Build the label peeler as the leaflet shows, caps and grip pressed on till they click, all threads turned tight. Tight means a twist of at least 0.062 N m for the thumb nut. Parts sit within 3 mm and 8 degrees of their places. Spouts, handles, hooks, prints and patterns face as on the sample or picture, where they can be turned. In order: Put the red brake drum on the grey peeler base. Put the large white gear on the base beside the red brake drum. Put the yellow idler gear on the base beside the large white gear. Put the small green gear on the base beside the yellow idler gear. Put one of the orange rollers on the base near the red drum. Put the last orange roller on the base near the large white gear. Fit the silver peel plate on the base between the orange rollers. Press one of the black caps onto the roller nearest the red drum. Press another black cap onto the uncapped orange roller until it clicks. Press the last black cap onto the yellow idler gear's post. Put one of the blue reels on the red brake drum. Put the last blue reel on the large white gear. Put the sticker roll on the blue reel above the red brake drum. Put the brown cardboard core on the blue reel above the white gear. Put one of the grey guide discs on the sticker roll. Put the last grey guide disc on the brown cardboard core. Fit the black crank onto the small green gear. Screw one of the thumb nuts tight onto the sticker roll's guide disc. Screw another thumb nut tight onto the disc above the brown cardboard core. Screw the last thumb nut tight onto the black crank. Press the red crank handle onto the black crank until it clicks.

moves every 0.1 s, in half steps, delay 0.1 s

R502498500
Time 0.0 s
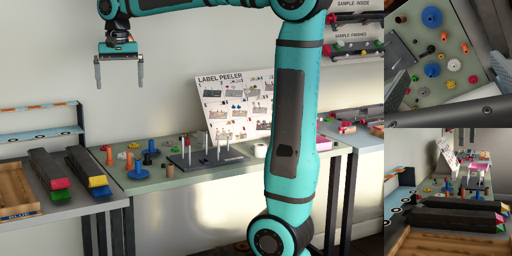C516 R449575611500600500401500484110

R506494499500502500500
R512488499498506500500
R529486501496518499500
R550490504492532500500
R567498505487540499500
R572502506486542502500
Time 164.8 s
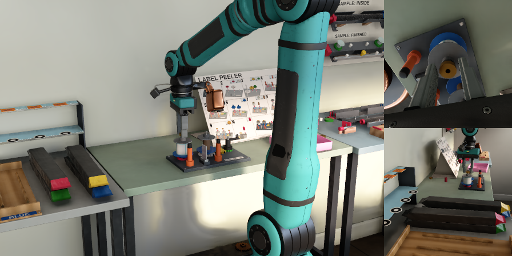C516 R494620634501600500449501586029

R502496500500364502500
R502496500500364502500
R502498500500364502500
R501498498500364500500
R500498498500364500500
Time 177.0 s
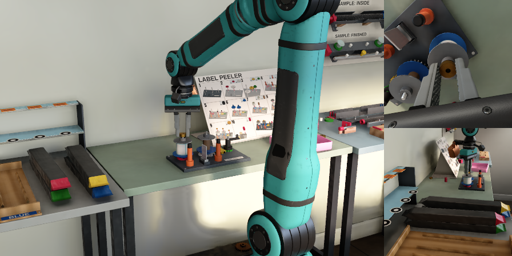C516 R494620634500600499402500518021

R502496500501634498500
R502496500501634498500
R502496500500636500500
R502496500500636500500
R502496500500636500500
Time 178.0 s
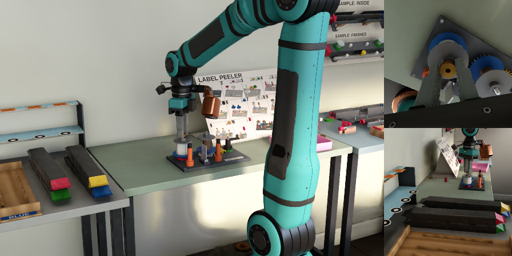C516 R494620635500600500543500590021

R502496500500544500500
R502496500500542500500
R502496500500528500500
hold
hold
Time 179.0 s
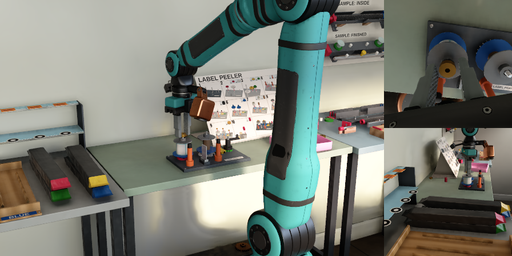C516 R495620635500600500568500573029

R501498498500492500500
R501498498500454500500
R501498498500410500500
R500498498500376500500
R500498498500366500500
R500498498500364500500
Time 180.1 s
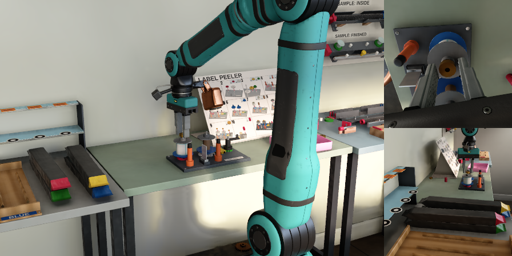C516 R494620635501600499426501568029

R501498498500364502500
R501496498500364500500
R501496498500364500500
R501498498500364500500
R502498500500364502500
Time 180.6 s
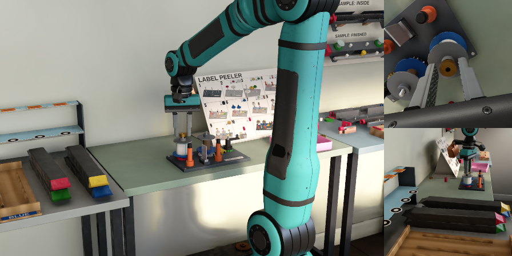C516 R495620635501600500404501471029

R500498500500364502500
R500498500500364500500
R500498498500364500500
R501498498498364500500
R502498500498364500500
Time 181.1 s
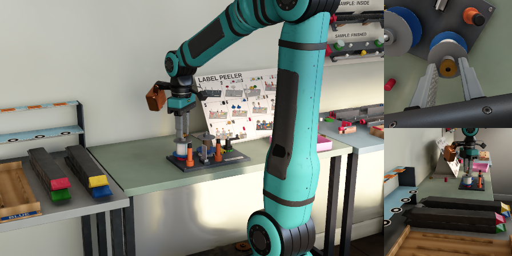C516 R494620635501600500477501403029

R502498500498364500500
R502498500500364500500
R501498498500364500500
R501498498500364500500
R500498498498364500500
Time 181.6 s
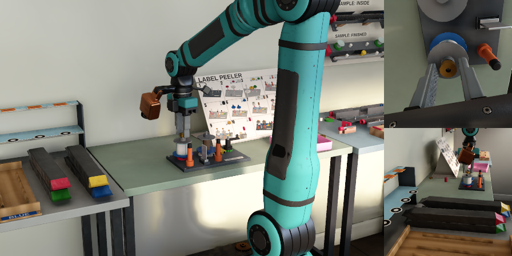C516 R495620635500600500573500431029

R500496500498366500500
R500496500498366500500
R502498500500372500500
R501498498500410500500
R501498498500454500500
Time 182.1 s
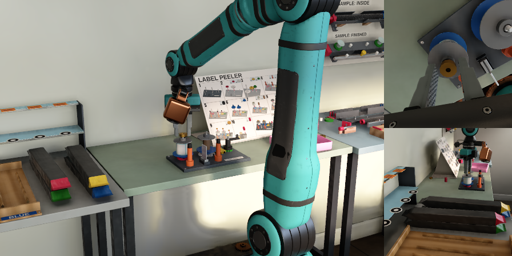C516 R495620635500600500597500525029

hold
hold
hold
R502498500502500500486
R502500500
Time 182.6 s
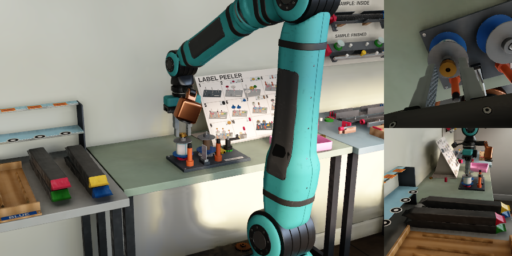C516 R494620635500600500593500536029

R501500498500500500500
hold
R500500498500508500492
R500500498500546500500
R500500498500592500500
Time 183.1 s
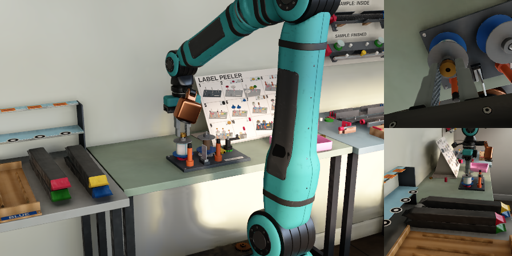C516 R494620635500600500594500534021

R501500498500624500500
R501500498500636500500
R500500498500636500500
R500500498500636500500
R500500498500636500500
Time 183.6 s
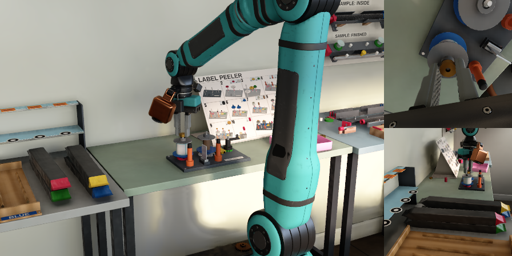C516 R495620635500600500583500445021

R500500498500636500500
R500500500500638500500
R500500500502638500500
R500500500502636500500
R500500500502636500500
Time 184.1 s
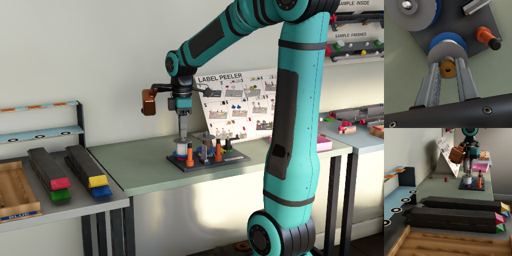C516 R495620634501600500494500400021

R500500500502636500500
R500500500502636500500
R500500500502636500500
R500500500502632500500
R500500500502606500500
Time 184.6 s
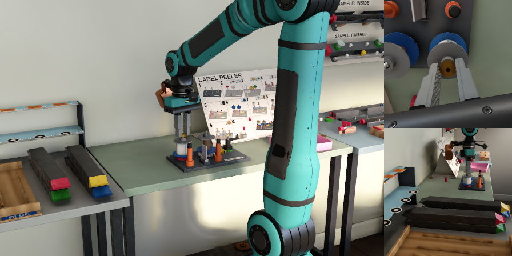C516 R495620634500600499416500445021

R500500500502576500500
R500500500502554500500
R500500500502546500500
R500500500502544500500
R500500500502548500500
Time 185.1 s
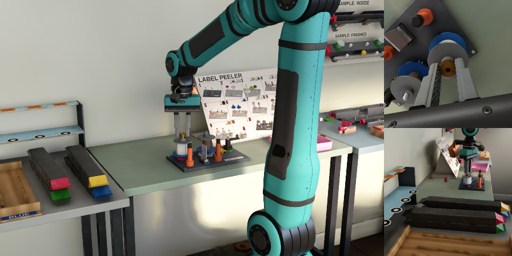C516 R494620634500600500400500503021

R500500500500572500500
R500500500500602500500
R500500500500626500500
R500498500502636500500
R500498500500636500500
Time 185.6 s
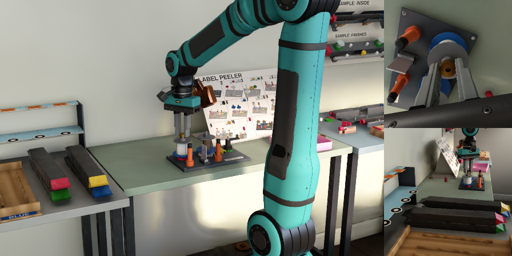C516 R494620634500600500427500568021

R502498500500636500500
R502498500500636500500
R502498500500638500500
R502498500500638500500
R502498500500632500500
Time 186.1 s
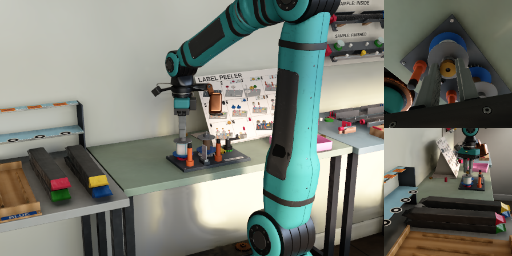C516 R494620635500600500523500597021

R502498500500594500500
hold
R502498500500514500500
hold
hold
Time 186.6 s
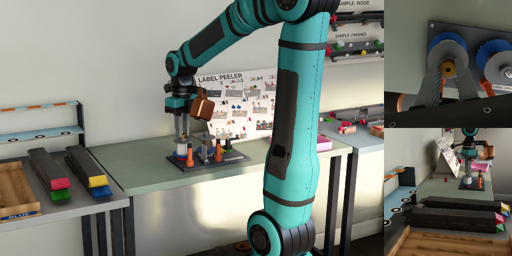C516 R494620635500600500568500573021

R502498500500500500510
R502498500500500500509
hold
R500498498
R500498498500494500500
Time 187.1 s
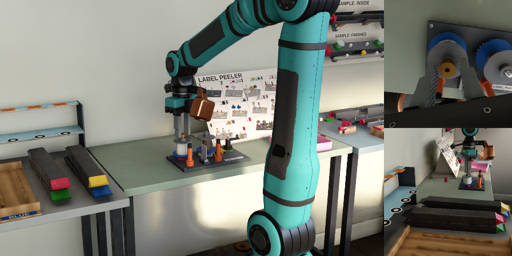C516 R495620635500600500569500573030

R500498498500460500500
R501498498500418500500
R501498498500386500500
R501498498500374500500
R502498500500370500500
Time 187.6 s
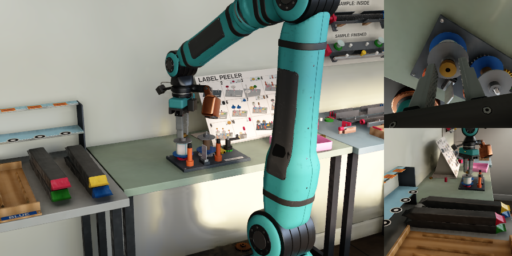C516 R494620635500600500517500599030

R502498500500370500500
R502498500500370500500
R500498498500372500500
R500498498500372500500
R501498498500372502500
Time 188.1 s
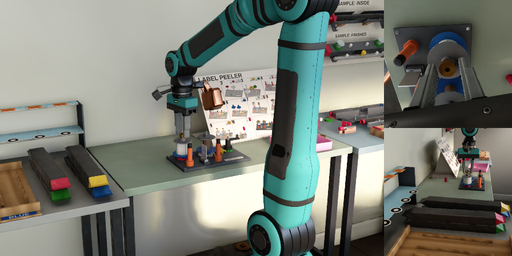C516 R494620635501600499427501568030

R501498498500372502500
R501498498500372502500
R500498498500372500500
R502498500500370500500
R502498500500370500500
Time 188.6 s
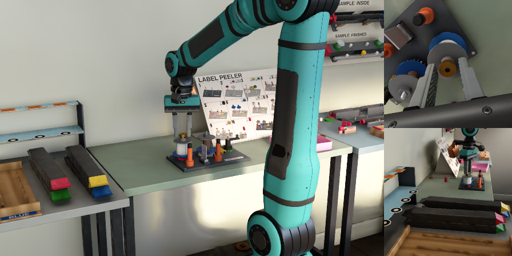C516 R494620634501600500401501486030

R502496500500372502500
R501496498500372502500
R501498498500372502500
R501498498500370500500
R500498500500376500500
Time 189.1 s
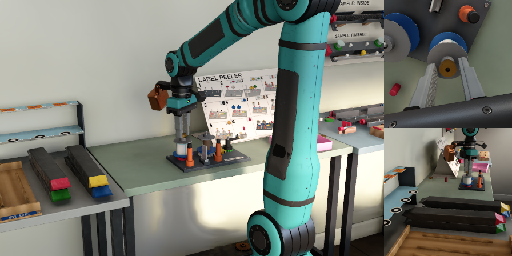C516 R495620634500600500457500410030

R500498500498410500500
hold
hold
R501498498500500500500
hold
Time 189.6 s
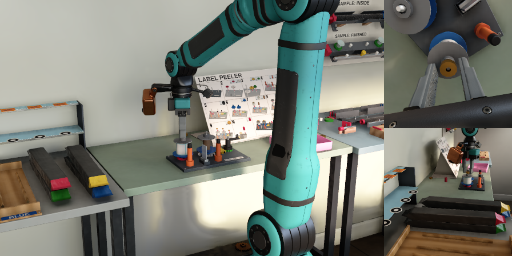C516 R494620635500600500505500400030

R501498498500500500485
hold
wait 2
R502498500502504500500
R502498500502540500492
R502498500500582500500
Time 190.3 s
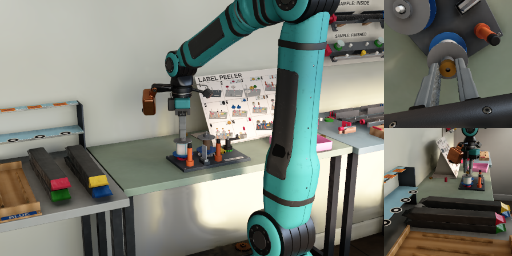C516 R494620634500600500505500400021

R501498498500616500500
R502498500500496500500
hold
hold
hold
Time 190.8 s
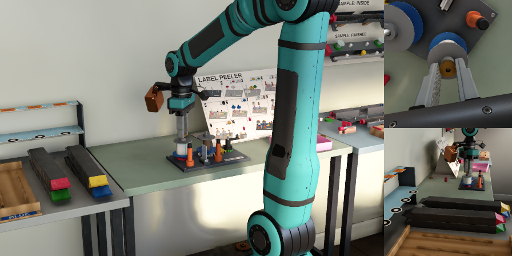C516 R495620634501600499482500402021

hold
R502498500502538500500
R502498500502576500500
R502498500502604500500
R502498500502608500500
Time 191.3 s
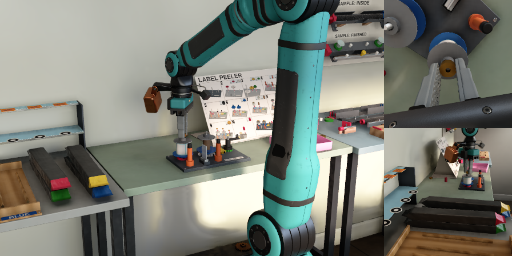C516 R495620634501600499468500405021

R502498500502596500500
R500498500502580500500
R500498500502570500500
R502498500502564500500
R501498498500564500500
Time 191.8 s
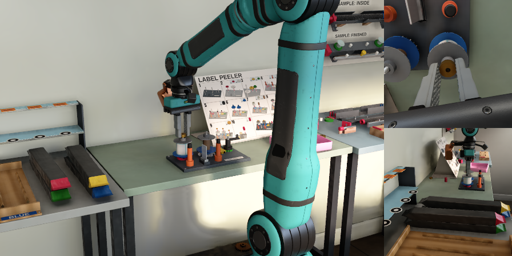C516 R494620635500600500415500447022

R501498498500560500500
R502498500500542500500
R502498500502522500500
hold
hold
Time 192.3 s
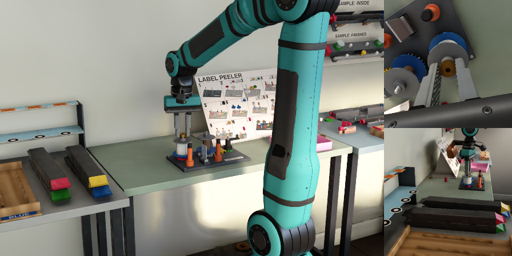C516 R494620635500600500402500481021

hold
R501498498500502500513
hold
hold
hold
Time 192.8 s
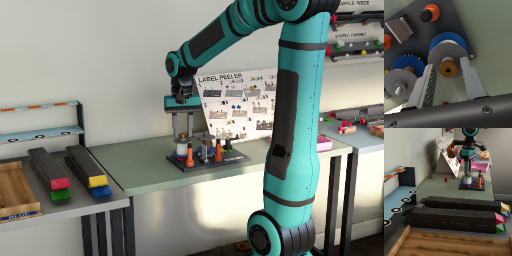C516 R495621634500600500402500482034

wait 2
R502490500
R502474500
R516456506500494500500
R544440518500484500500
R581446535500474500500
R614466549500464500500
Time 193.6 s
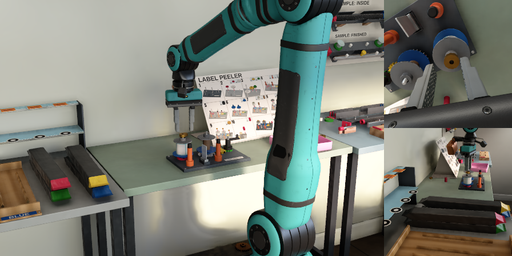C516 R499613636500600500403500477034

R633494559500458500500
R640512561500456498500
R642520561501454498500
R642524561501454498500
R642524563501454498500
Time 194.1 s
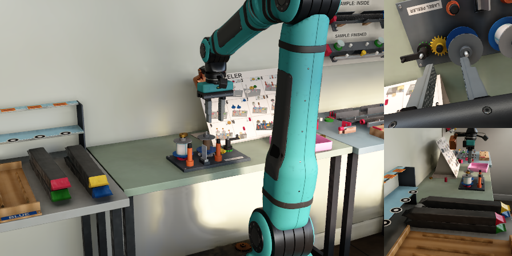C516 R527613649500600500415500447034

R640524563500454498500
R640524563500454498500
R642524563502454500500
R642522563502454500500
R642522563501454498500
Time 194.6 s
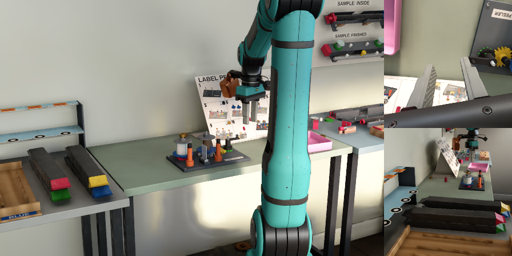C516 R555618662500600500435500424034

R640522561501454498500
R640524563501454498500
R642524563500456498500
R642524563500456498500
R640524563500454498500
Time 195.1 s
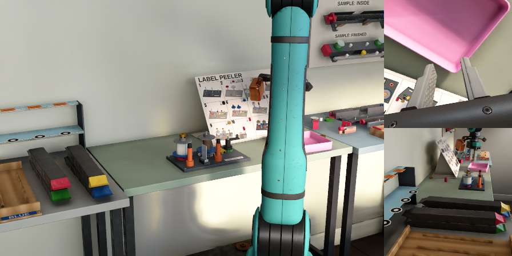C516 R588623678499600500468500405034

R640524561501454498500
R631524559501456498500
R619524552501462498500
R591522543500470498500
R563520527500480498500
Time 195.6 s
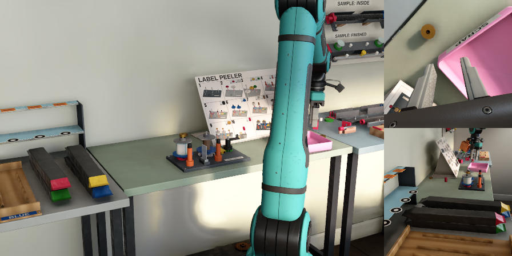C516 R617629691499600500500500400034

R533516514500488498500
R514508505
hold
hold
hold
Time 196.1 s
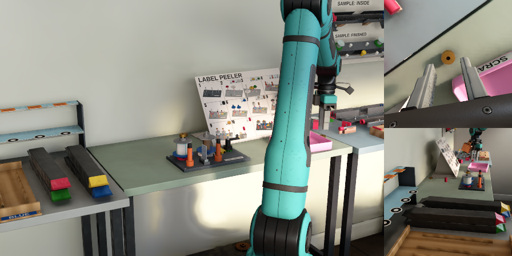C516 R623632694500600500508500400034

hold
hold
R498496499
R496496499
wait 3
R499506496
R499518496
